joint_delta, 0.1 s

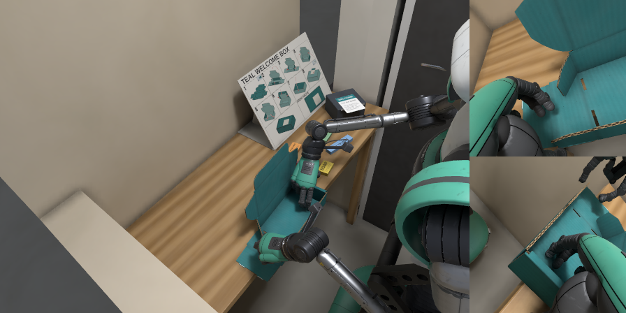R joints 27 30 -44 97 65 -76 -59, 379 -59 19, 1 -7 -100, -14 99 -8, 73, tips 15 4 124, 24 97 124, 6 88 124, -10 40 66, -22 40 58. L joints -21 17 -5 131 7 -67 28, 361 191 47, 2 -17 -98, -99 -14 1, 50, tips 15 -14 124, 24 -79 125, 6 -80 125, -10 -41 66, -22 -39 60. Torso joints 331. Base. Camera 108 590 910, 47 -54 -70, -82 -55 -13

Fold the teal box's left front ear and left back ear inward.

R501498496496495499502501t500500500i500492501m500509501r500500500l501500501 L501500500499501500500500t500500500i500500500m500501500r500500500l500500500
